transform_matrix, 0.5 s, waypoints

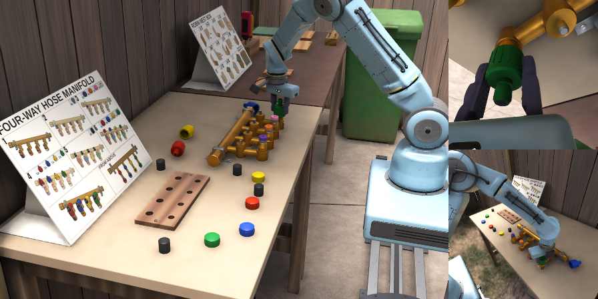R 509 -212 69, -1 -1 -100, 92 -38 0, 36. Camera 204 1311 662, 27 -86 -44, -95 -30 0
matrix: 0.384 0.923 -0.006 0.509 0.923 -0.384 -0.006 -0.212 -0.008 -0.003 -1.000 0.069; gripper: 0.036

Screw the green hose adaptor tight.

matrix: 1.000 0.000 -0.006 0.490 0.000 -1.000 -0.015 -0.224 -0.006 0.015 -1.000 0.069; gripper: 0.027
